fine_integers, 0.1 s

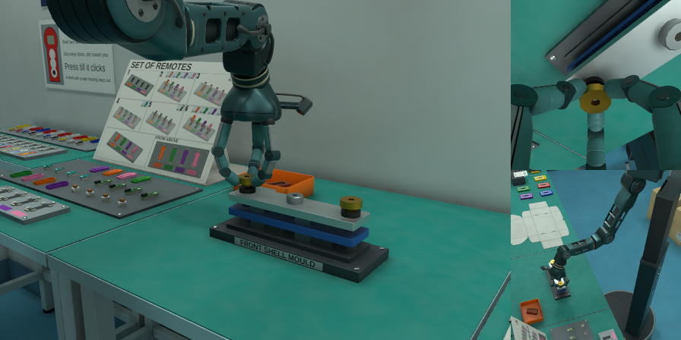R 322 379 98, -6 -11 -99, -37 -92 12, 23, tips 0 -19 150, 15 9 150, -19 11 151. Base. Camera 250 -390 313, 10 96 -25, 99 -11 0
32211,37926,9798,29661,-5682,-506,2275,0,-1936,15021,1524,880,15002,-1911,1103,15131,0,0,0

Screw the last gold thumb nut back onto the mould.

32003,37809,9987,29682,-5663,-416,2266,0,883,13313,-1879,-822,12250,1937,-1096,11883,-9,-1,6
